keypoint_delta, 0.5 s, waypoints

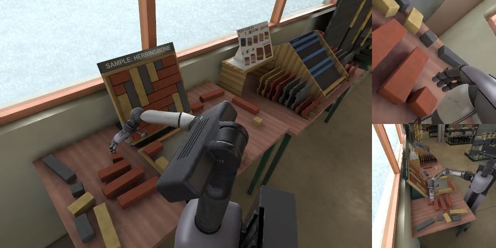R -261 828 727, 1 100 -1, -89 0 -46, 73, tips 13 -3 104, 18 82 105, 3 83 105, -11 83 103. Base. Camera 1720, 4 66 75, 100 -6 0

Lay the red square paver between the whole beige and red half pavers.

R460509505505500501493500504t500500500i500501500m500500500r500501500 B500500500
